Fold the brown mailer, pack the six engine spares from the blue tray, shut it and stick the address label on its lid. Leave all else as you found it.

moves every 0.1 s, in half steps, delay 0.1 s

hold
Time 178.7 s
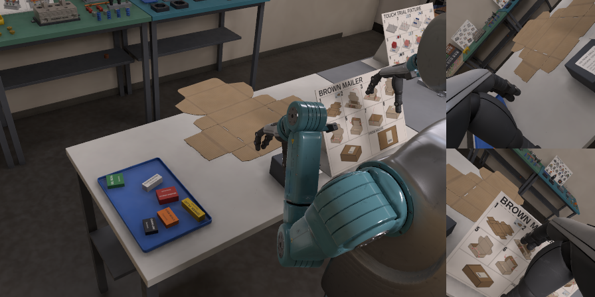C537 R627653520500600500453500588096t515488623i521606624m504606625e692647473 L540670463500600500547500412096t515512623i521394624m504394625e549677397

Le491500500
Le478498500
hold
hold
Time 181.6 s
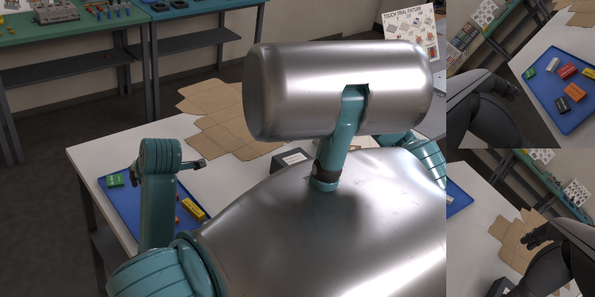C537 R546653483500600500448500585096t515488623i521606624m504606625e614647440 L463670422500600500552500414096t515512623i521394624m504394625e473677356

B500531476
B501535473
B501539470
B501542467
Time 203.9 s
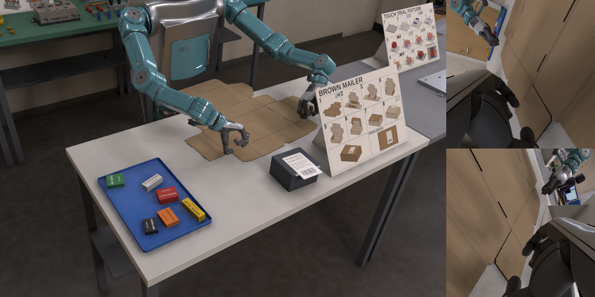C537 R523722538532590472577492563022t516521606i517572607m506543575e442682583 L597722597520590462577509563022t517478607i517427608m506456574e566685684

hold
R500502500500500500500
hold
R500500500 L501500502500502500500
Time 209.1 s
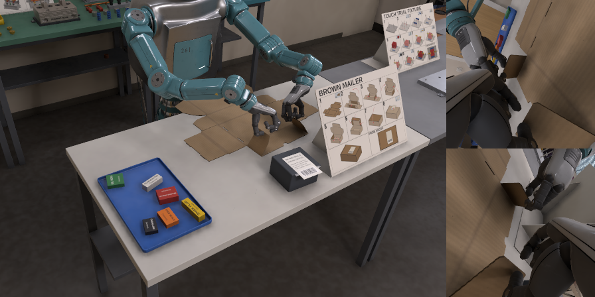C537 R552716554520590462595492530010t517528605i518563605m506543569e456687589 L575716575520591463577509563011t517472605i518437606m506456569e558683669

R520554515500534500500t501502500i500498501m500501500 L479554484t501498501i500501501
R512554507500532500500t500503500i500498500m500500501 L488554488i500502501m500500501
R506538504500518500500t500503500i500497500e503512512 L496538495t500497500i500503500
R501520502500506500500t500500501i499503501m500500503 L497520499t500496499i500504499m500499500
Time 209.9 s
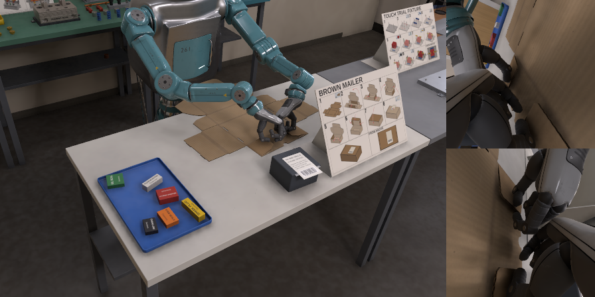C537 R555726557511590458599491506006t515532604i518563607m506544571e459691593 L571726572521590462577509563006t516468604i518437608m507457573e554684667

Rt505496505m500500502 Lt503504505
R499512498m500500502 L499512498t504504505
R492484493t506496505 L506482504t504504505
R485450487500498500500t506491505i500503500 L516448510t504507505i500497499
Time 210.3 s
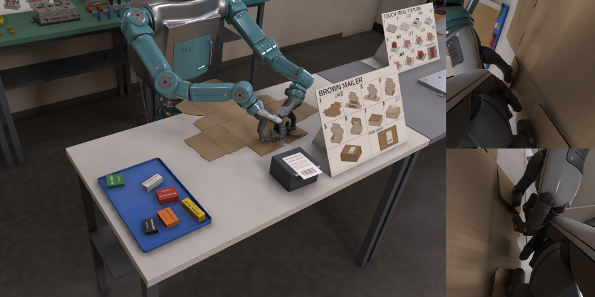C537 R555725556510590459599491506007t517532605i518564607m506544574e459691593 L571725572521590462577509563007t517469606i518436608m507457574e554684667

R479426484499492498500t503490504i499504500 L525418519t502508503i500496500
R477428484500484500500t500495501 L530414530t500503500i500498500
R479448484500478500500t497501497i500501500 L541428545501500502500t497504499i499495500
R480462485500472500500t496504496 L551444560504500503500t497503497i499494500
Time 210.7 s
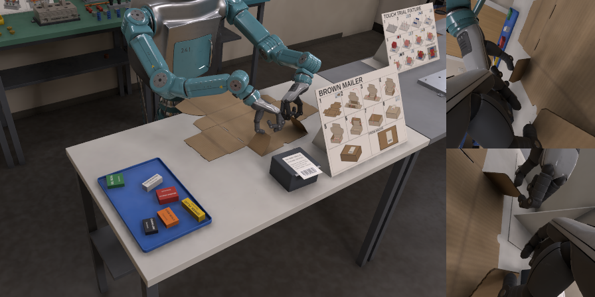C537 R551712553514590459599491514018t521523610i517568608m506544574e455687588 L576709577521590462577509563016t520476609i518433608m507457575e559682670

R476470487501468502500 L549468579507500505500
R472474487501466502500t498499499i499503500 L543490590511500508500
R464480484503468501500t499495500i499505500 L540504598511500510500
R450484484504468503500 L539510599511502510500e536516565
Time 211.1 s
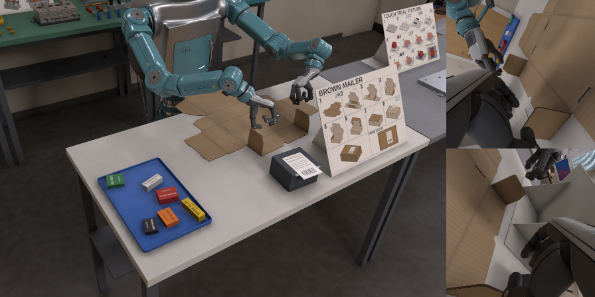C537 R545705550523591465592491539018t517524606i517570608m506544574e450682583 L587704597516593468577509564022t517479607i517427608m507457575e569685683

R429492485507470505500 L536520598512502512500
R408498484512474506500 L532532595514502511500
R397506483512478507500 L530548590514502511500
R394510482513480509500 L527560585513502509500
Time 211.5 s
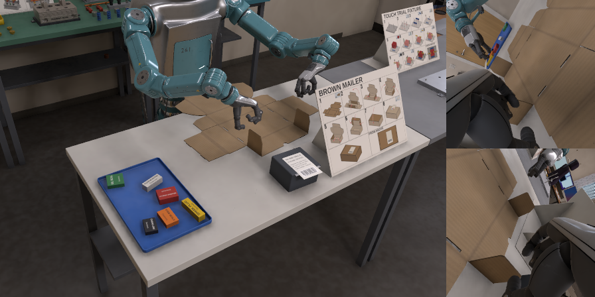C537 R527704547526593476582491556022t517521607i517572608m506544574e439682579 L594710618508597476577509563022t517479607i517427608m507457575e575689697

R396520486514484511500 L527566585511502510500
R401532488514488511500 L524562577511502510500
R406548489514492511500 L514540549
R411562490512496512500 L505516515504500503500
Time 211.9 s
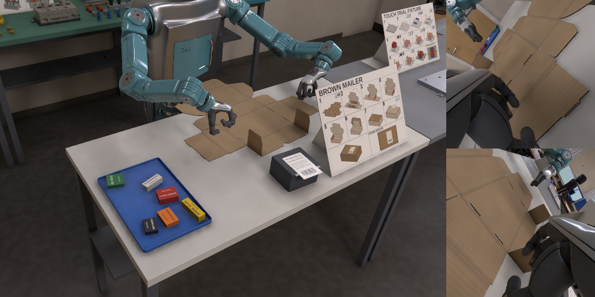C537 R508708545523596486577491563022t517521607i517572608m506544574e430683577 L599722633502598483577509563022t517479607i517427608m507457575e575692705

R413568489511498510500
R420562490511498510500
R451538495 L500500500
R484514499504500503500
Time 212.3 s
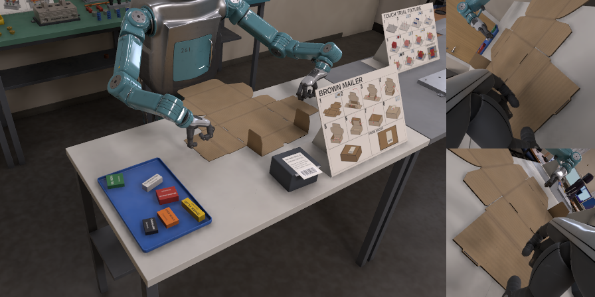C537 R490722543516598494577491563022t517521607i517572608m506544574e419688578 L599722633502599484577509563022t517479607i517427608m507457575e575693706

hold
hold
R500514500 L499514498
R498526501 L497528499
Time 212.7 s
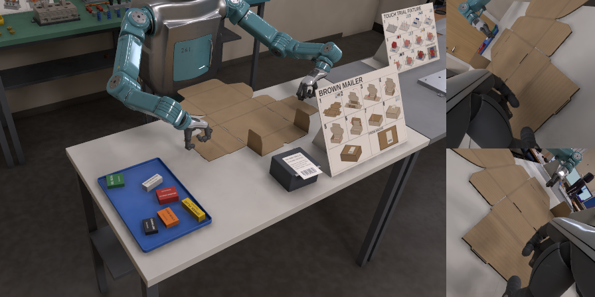C537 R489723543516599495577491563022t517521607i517572608m506544574e419688579 L599722634502599484577509563022t517479607i517427608m507457575e575693706

R498534501 L497534499
R500530500 L496530497
R504520505 L493518495
R508506507 L490508494
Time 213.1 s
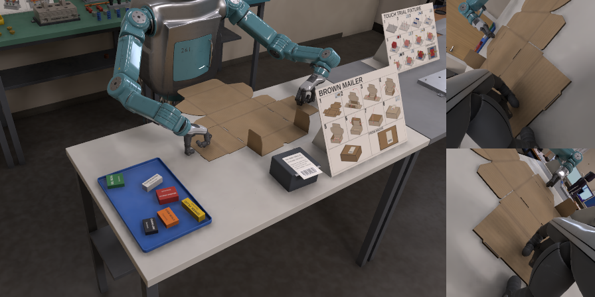C537 R489729544516599495577491563022t516521606i517572607m506544574e419690580 L598728633502599483577509563022t517479606i517428607m507457575e574695706

R511506510 L489506490
R513504509 L489506490
R508498507 L491498491
R504488505500500500500 L493488495
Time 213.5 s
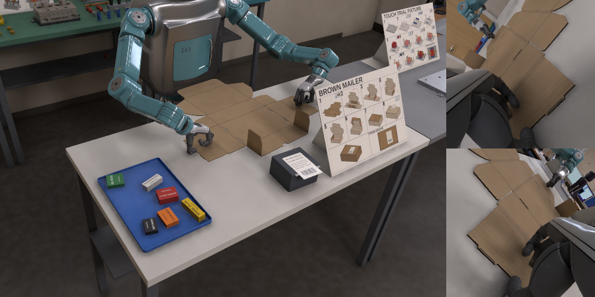C537 R491728545515599495577491563023t516520607i517572607m506544574e419691580 L597728632502599484577509563023t517480607i517428608m507457575e574695705

R506476504e495488494 L493476495
R507466505t500502499 L493468495t499498499
R511462510 L489462490
R518458514t500503498 L484458485
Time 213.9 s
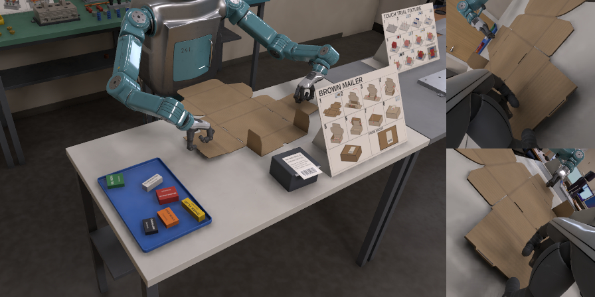C537 R491724546515599494577492563024t517519608i517572608m506544574e418689579 L596724631502599484577509563024t517481608i517427608m507457575e574695705

R526456521t500504498 L474456479t499496498
R533456527 L467456473
R541462534t500505498 L459460466t499495498
R547470537t500505498 L455470462t500494498
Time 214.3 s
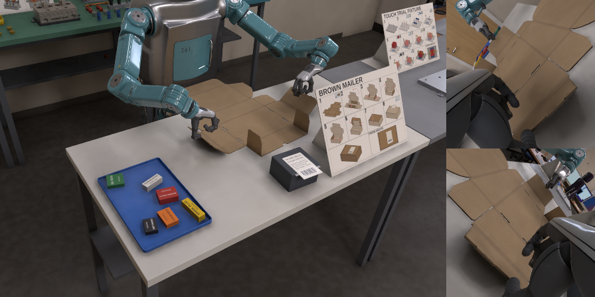C537 R496714549515599494577492563024t517519606i517572608m506544574e420686578 L591714628503599484577508564024t516481607i517427608m507457575e575692703

R551482542t500505499 L451482457
R550492540 L451492457
R536500529t500503500 L463500469
R515500517t500502501 L481502487
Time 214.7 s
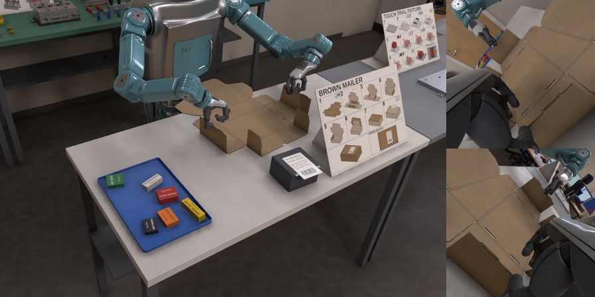C537 R506709558515599494577492563019t516524604i517572608m506544574e426686578 L581709619502599484577509563019t516476605i517427608m507457575e573692696

R484486519505500502500t500500502 L484488519504500503500t501500501
R457472530510500506500 L479474548508502507500
R445478546510498506500t500498501 L466478563508502507500t501502502e516504552
R445494562508498507500t500497500 L450492566508500507500t500503501e512512563
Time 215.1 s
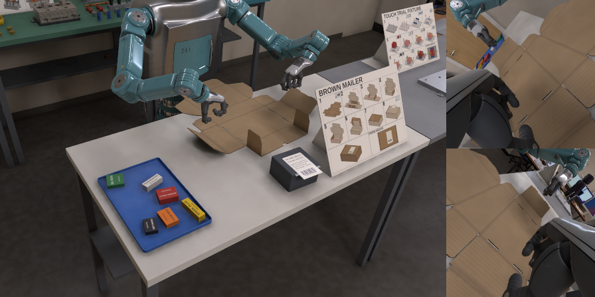C537 R500705562512599498577491563019t516524606i517572608m506544574e423686578 L577706626499599487577509563019t517476606i517427608m507457575e573693699

R450506571508500507500 L440506564509500509500
R453512569510500506500 L440512560508502507500
R462530556507498505500 L452530547507502505500
R475550541506498504500 L466550532504500505500
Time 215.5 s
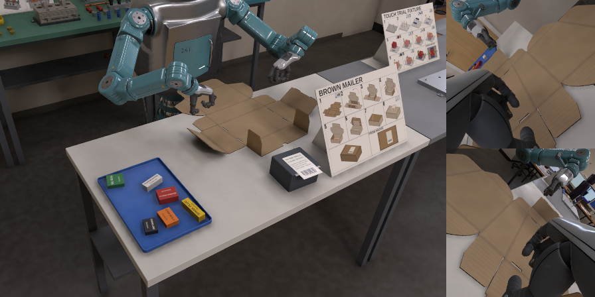C537 R489707577508600504577491563022t516521606i517572608m506544574e411690580 L565707639495600493577508563022t517479606i517427608m507457575e574697712

R491572522 L480570514
R500578509 L490578503
R504554503 L495554498501502502500
L499520498
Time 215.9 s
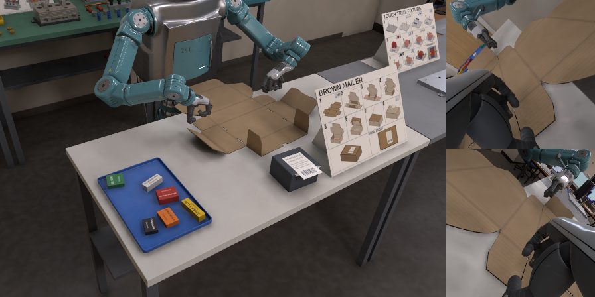C537 R488722581507600506577491563022t516521606i517572608m506544574e405696585 L561722642493600494577509563022t517479606i517427608m507457575e570704719

R500502500
hold
R500502500 L500502500
R500514500 L499514498
R498526501 L497526499
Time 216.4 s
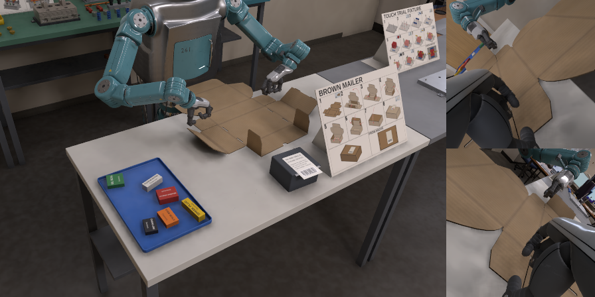C537 R488723581507600506577491563022t516521606i517572608m506544574e405697586 L561723642493600494577509563022t517479606i517427608m507457575e569705719

R498532501 L497532499
R500530500 L496530497
R504518503 L493520495
R508506507 L490508494
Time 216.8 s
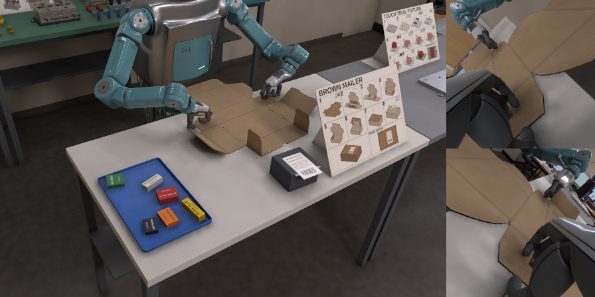C537 R488729582507600506577491563022t516521606i517572608m506544574e404699587 L561729641493600494577509563022t517479606i517427608m507457575e567706720

R511506510 L487506491
R513504509 L489504490
R508496507t501500501 L492498493
R507488505 L493490495
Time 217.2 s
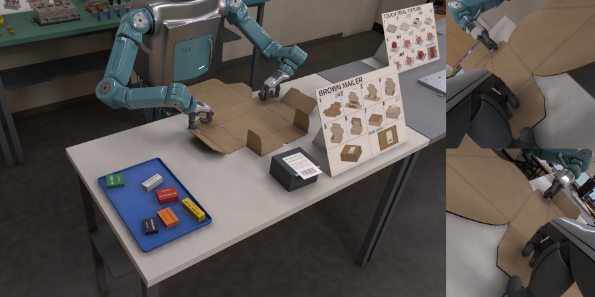C537 R489729583507600505577492563023t517520606i517572607m506544574e406699587 L559729640494600495577508563023t517480606i517428608m507457575e567707719

R507480505 L493480495
R508470507t499502499 L490470494
R511464513 L487464491t499497499
R516462515t499504498 L482462486t499496498
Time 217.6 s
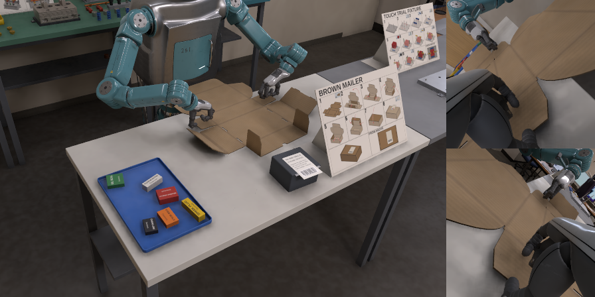C537 R490725583507600506577491563025t518519608i517572608m506544574e406698586 L558725639494600495577508563025t517482608i517427608m507457575e568706718

R523460520 L475460481t499495497
R530460526t499506497 L471460476t499493497
R538466533t499507497 L461466470t499493497
R544474537502502499500t499503499 L456474463t499497499
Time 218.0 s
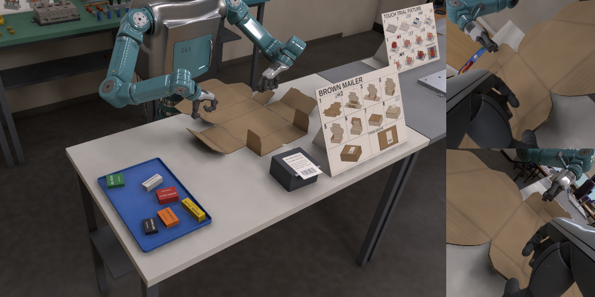C537 R494715587507600505577492563025t517518606i517572608m506544574e412696583 L554715636494600495577508563025t517482606i517427608m507457575e569703711

R549488537502512499500t500504500i501496499m500500499 L453486463501506502500t500496499i501504498m500500499
R550498534503524501500t500503500m500500498 L453498463501510502500t500497500m500500497
R550510531503530501500t500503501i501495499m500500497 L453510463501510502500t501497501i501505499
R550520531502532499500t500503501i500495499m500500497 L453520463501510502500t501497501i500504500m500500497
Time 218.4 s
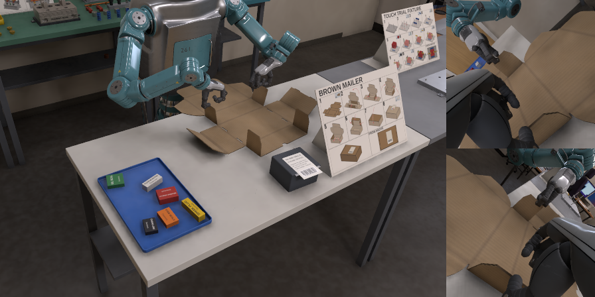C537 R503710594507600504584492553017t517524604i517569607m506544573e420697584 L545710629494600495580508560018t516476604i517431606m507456573e567702701

R548530530502534499500t500502501i500495499m500500497 L454530464501512502500t501498502i500504500m500500497
R546532531501536497500t500503500i500496499m500500497 L457536465499512503500t501498501i501505499m500500497
R538536528499536498500t500503500i500498500 L462536472498512501500t500498500i500503500m500500497
R530546521499536498500 L469546477498512501500t500498500m500500499
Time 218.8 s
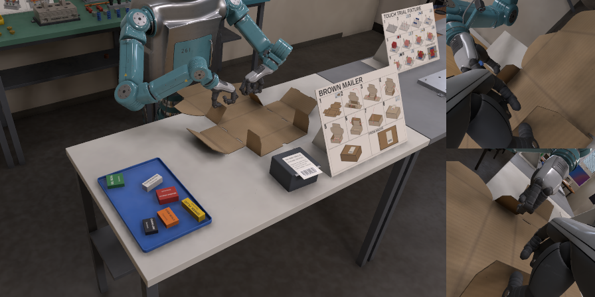C537 R513716600508600503595492530011t517528605i518564606m506544569e424702588 L535716621492600496584509553011t517472605i518436606m507456569e562704695

R520554515499534498500t501502501i500498501m500500501 L479554484498512501500t500498500i500502501m500500501
R511552508500530500500t501502500i500497500 L487552491500510500500t500498500i500503500
R504536505500520500500t501503500i501496500 L494536496500506500500t501497500i501503500
R503520501t500501500i499502501m500500505 L497520499t501496499i501503499m500500499
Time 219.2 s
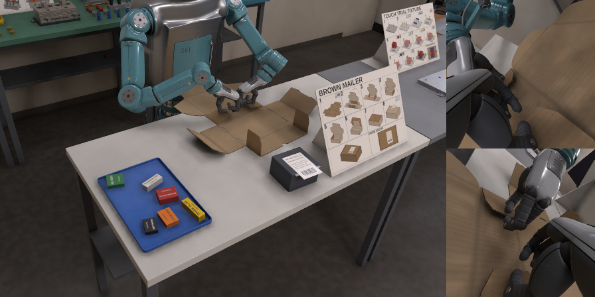C537 R517726603508600501599492507007t517530605i518561606m506544569e423708593 L531726618492600496588509546007t517470605i518439606m507456569e559706694

R503516501t500500502i499503501m500500505 Lt500500501i499497501m500500502
R503516501t501499503m500499503 Lt501501503m500500505
Rt501498504m500500501 L497514499
Rm500500501 Lt501502504
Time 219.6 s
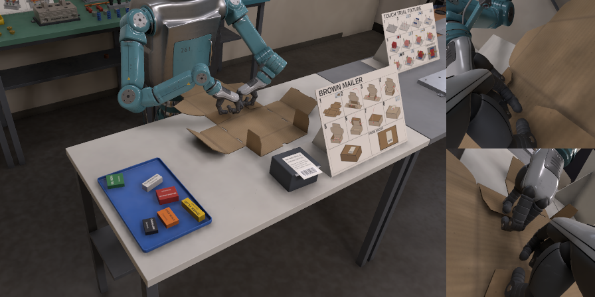C537 R517726603509600500599491505007t517532604i518563607m506543574e423708594 L531726618492600496589509546006t517468603i518437607m507457571e559706694

Lt501503504
R502510499t502497504 L500510500t501503505
R496484495t502497505 L504482505t501504505
R489452490500498500500t502493505i500503500 L512452512t501508506i500497500
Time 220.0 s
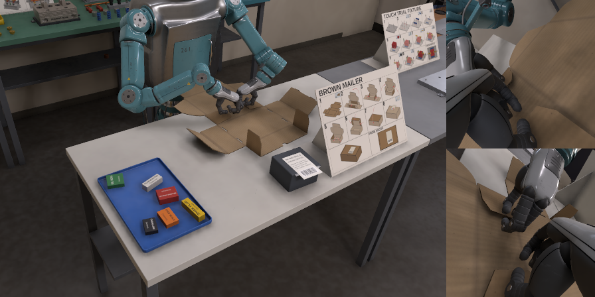C537 R517725603508600501600492505008t518531607i518564607m506543574e424708593 L532725619492600496589509545008t518469607i518436607m507457574e560706693

R481428484499492498500t501492504i500504500 L520428515500498500500t500509504i500496500
R479428484500486500500t500495501 L525424519500494500500t500506501e519476498
R480448485500482500500t499500497 L538428524500486500500t499500497
R483464488500478500500 L553432528497478499500t499499497i499498500
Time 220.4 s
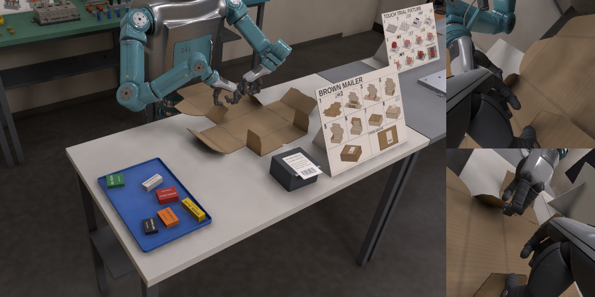C537 R513712600509600501599491512017t519524610i518567607m506543574e424703588 L536712622492600496587509548018t518477610i518433607m507456574e563702693

R481470489500472500500 L568442516494478496500t499502497i499495500
R481474484500470500500t499501499 L575454500490482494500t499503499
R482478482500470500500 L583462487489486490500
R485478478499470498500t499497500i499503500 L580468482486490489500
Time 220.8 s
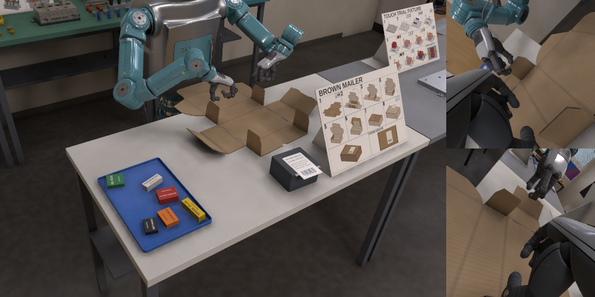C537 R509706597509600502594491532015t517526607i518568607m506543574e422698584 L551700624497599489579509560021t517478607i517428607m507456574e570697697

R487472460495468498500t499495500i499505500 L552480488489494492500
R489466441489466496500 L518494496
R495464425485468492500
R499468423486472489500
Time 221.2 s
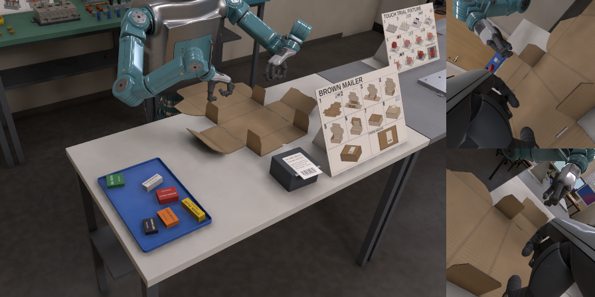C537 R507700587511599499584491554021t516521606i517572608m506543574e423692581 L560696622502599483577509563022t517479607i517427607m507456574e573693698

R501480451490484494500
hold
hold
R500500500500500500500
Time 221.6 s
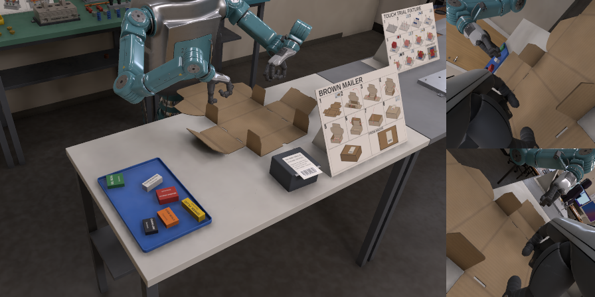C537 R507696578516599495577491563022t516521607i517573608m506543574e425687578 L560696622502599483577509563022t517479607i517427607m507456574e573693698

hold
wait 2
Rt501498504i500504506m500500504
Rt501490513i500514515m499503520
Rt501478517i501525516m498524542
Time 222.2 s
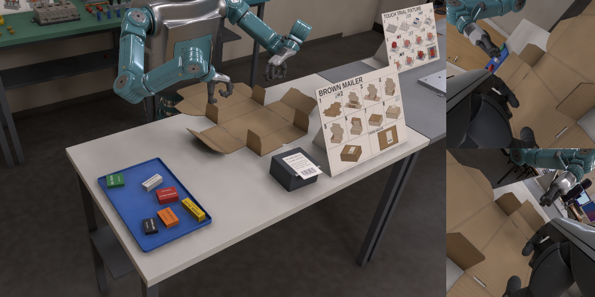C537 R507696578516599495577491563023t516521607i517574609m506543575e425687578 L560696622502599483577509563022t517479607i517427607m507456574e573693698

Rt500472512i504526509m498555544
Rt501477503i505516501m499552527
Rt498488499m500536508
Ri501502500m500517500
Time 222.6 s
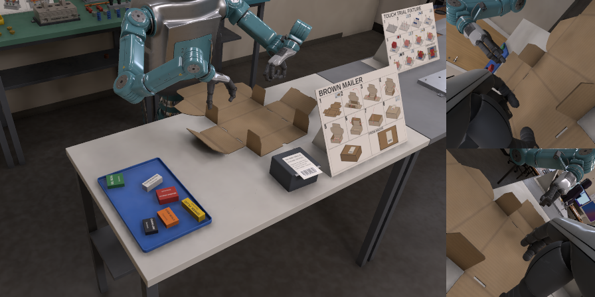C537 R507696578516599495577491563094t518490624i520604624m504594626e425687578 L560696622502599483577509563022t517479607i517427607m507456574e573693698

hold
hold
hold
Lt500504505i499493504m499499505
Lt501519513i500474507m498488524
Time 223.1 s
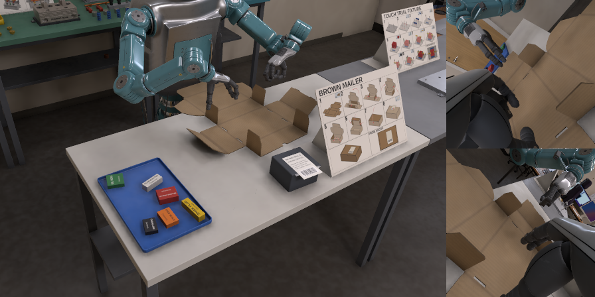C537 R507696578516599495577491563096t515488623i521606624m504606626e425687578 L560696622502599483577509563022t517479607i517427607m507456574e573693698

Lt501536512i502455503m497454540
Lt497548497i504457496m498423528
Lt497538489i505473493m500427507
Lt498522486i503486494
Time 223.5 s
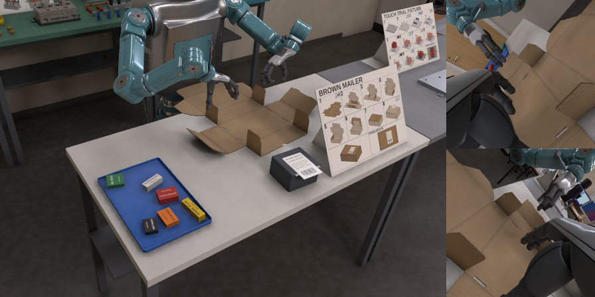C537 R507696578516599495577491563096t515488623i521606624m504606626e425687578 L560696622502599483577509563096t516523618i519379611m503397616e573693698

hold
hold
R529504468493500495500t500502501i500494501m500498500 L509524463515500499500t500497502i501502502m500503502
R559506434485502487500t500508501i500488501m500492500 L516550428529500500500t500496504i500505504m500505504
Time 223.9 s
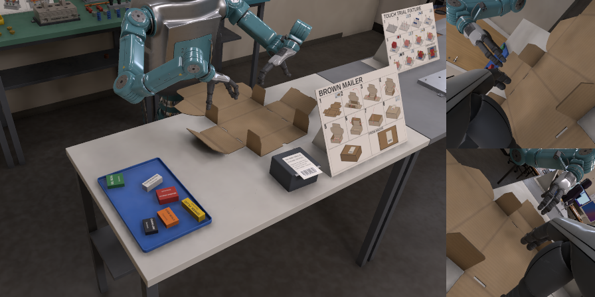C537 R507696578516599495577491563096t515488623i521606624m504606626e425687578 L560696622502599483577509563096t515536607i521370607m504370609e573693698

R572510419482502486500t500511501i500486501m500489500 L518564414533500500500t500496504i500505504m500505504
R570508420480502485500t500513501i500488500m500489500 L517566423528498498500t500496503i500504504m500504504
R569504422479502484500i500489500m500489500 L510570451519498498500t500497503i500504504m500504504
R571506422481502483500i500489500m500488500 L507576477508500498500t500497502i500504503
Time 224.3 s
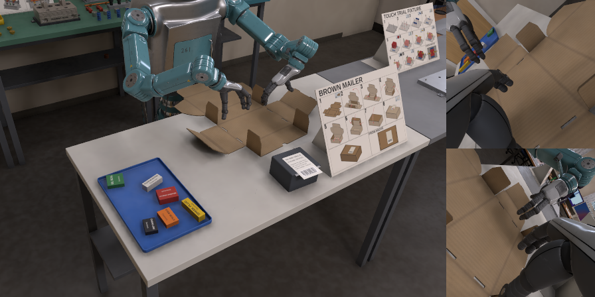C537 R523698560526595482577491563075t516501627i521588626m504594626e438683579 L564710605502600507577494563096t515531611i521376612m504376614e566683678

R573508421481502484500t500503498i500489500m500488500 L503572492t500497502
R567508428481502487500t500508499i500488500m500488500 L501562497499500498500t501500500i500502501m500501500
R540504454487502491500t500510500i500495500m500488500 L500548500t500496502i500505503m500503501
R514502482t500512500i500494500m500493500 L500534500t500499500i500499500m500501500
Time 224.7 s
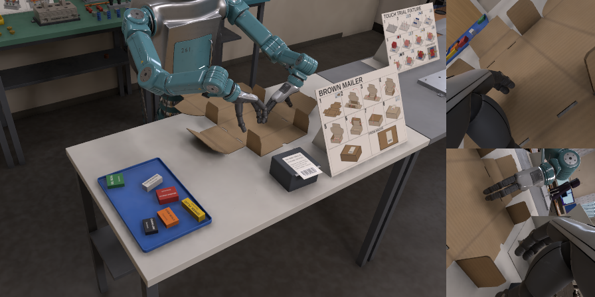C537 R536699545534590471577491564056t516507624i521576626m504580626e448677580 L565723604502600509577492563096t515528614i521379615m504379616e564686678

Rt500511500m500494500 L501534502t500496502i500503501m499502502
Rt500506500i500499500m500499500 L501540502t500501499i500498498m499499501
Rt500505499i500494499m500495499 L500540504i500498499m498499502
Rt500501500i500499500m500498500 Lm498499503
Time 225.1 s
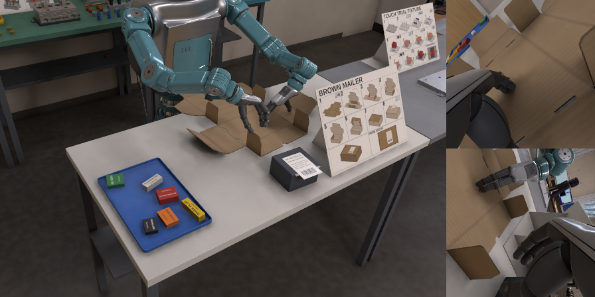C537 R538699544536588469577491563037t516520624i521571626m504572626e449676580 L565726603500600504577498563096t514525615i521381615m506379613e564689679

Rt500502500i500498500m500499500
Rt500512498i500494498m500496499 L498532501t502500500m498495500
Rt500502500i500502500m500501500 Lt501497502i500503502m498497501
Rm500501500 Lt501493504i500506503m499499501
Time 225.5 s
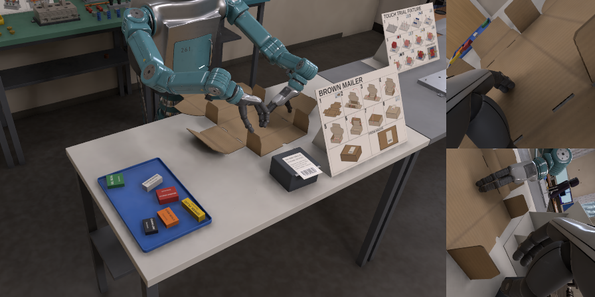C537 R538699544536588469577491563025t516527623i521565624m504568625e449676580 L565727603499600502577500563096t514526614i521379614m506377612e564689680

Rt499496501 Lt501492504
R503504496t500501500i500498500m500497500 Lt501492504i500507503m499501502
R503520496t500503500i500498500m500499500 Lt501490504i500508503m499502502
R503538496t501512497i500492498m500496499 Lt501489505i500509504
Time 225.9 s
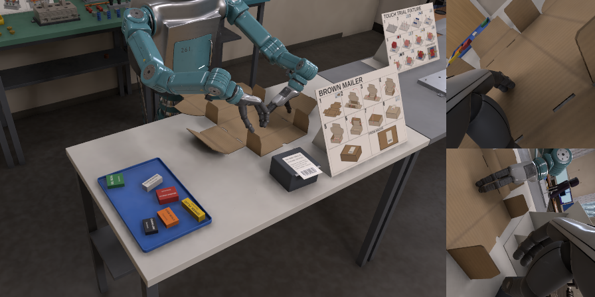C537 R538699544536588469577491563030t515524624i521569625m504569625e449676580 L565727603499600503577499563096t515524616i521379615m505377612e564689679

R501550497t500501500i501500500m500499500 Lt501488505i500510505m499503503
R503550496t500508498i500494499m500496499
R501550497t499496502i500501501m500499501
R501544497t500503500i500498500m500499500 Lt500492503i500509504m499502502
